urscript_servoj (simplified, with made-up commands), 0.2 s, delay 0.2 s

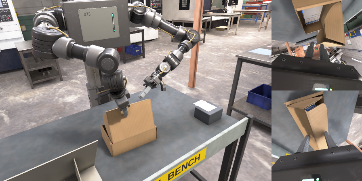R joints 84 7 -106 73 -68 23 67, 495 -33 217, -34 24 -91, -94 -4 34, 50. L joints 44 55 -91 120 -4 -9 12, 400 111 205, 30 -83 -46, 86 3 51, 20. Torso joints 915. Base. Camera 1191 -257 680, -82 35 -45, 41 91 -5
right: servoj([1.4699, 0.1305, -1.8447, 1.2707, -1.1795, 0.4096, 1.1718])
right: rq_move(139)
left: servoj([0.7643, 0.9567, -1.5969, 2.0968, -0.0773, -0.1496, 0.2094])
left: rq_move(208)
set_torso([0.915])
set_base([0.000, 0.000, 0.0000])

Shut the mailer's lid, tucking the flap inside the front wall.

right: servoj([1.4440, 0.2307, -1.8034, 1.5678, -1.1018, 0.1187, 1.3130])
right: rq_move(142)
left: servoj([1.0146, 0.9421, -1.6245, 1.9561, -0.4854, 0.2089, 0.6682])
left: rq_move(115)
set_torso([0.914])
set_base([0.000, 0.000, -0.0001])
